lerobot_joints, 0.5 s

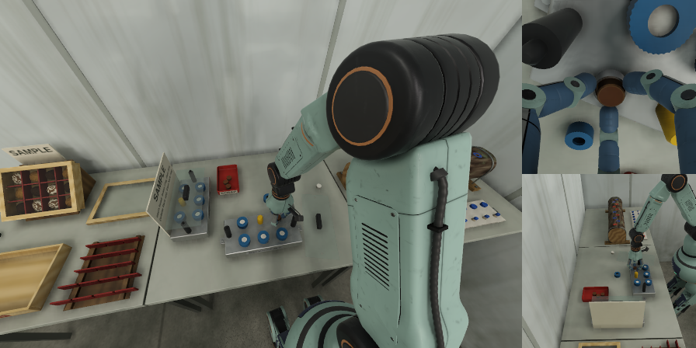R joints -6 20 127 -2 26 -75, 360 42 883, -1 0 -100, 12 99 0, 27, tips 0 -21 147, 19 11 147, -19 11 147. Torso joints 272. Base. Camera 48 190 1519, 63 -17 -75, -25 -97 0
{"j1.pos": -6.2, "j2.pos": 19.9, "j3.pos": 126.8, "j4.pos": -2.0, "j5.pos": 25.8, "j6.pos": -75.2, "grip.pos": 19, "thumb_x.pos": 0.0, "thumb_y.pos": -20.9, "thumb_z.pos": 146.8, "index_x.pos": 19.4, "index_y.pos": 11.1, "index_z.pos": 146.8, "middle_x.pos": -18.7, "middle_y.pos": 10.7, "middle_z.pos": 146.7, "t1.pos": 272.4, "forward.pos": 0.0, "left.pos": 0.0, "turn_left.pos": 0.0}

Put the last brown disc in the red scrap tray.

{"j1.pos": -6.2, "j2.pos": 19.0, "j3.pos": 126.8, "j4.pos": -1.9, "j5.pos": 26.7, "j6.pos": -75.4, "grip.pos": 4, "thumb_x.pos": 0.0, "thumb_y.pos": -12.8, "thumb_z.pos": 144.8, "index_x.pos": 10.7, "index_y.pos": 5.9, "index_z.pos": 143.2, "middle_x.pos": -10.1, "middle_y.pos": 6.0, "middle_z.pos": 143.2, "t1.pos": 272.4, "forward.pos": -0.1, "left.pos": -0.1, "turn_left.pos": 0.0}
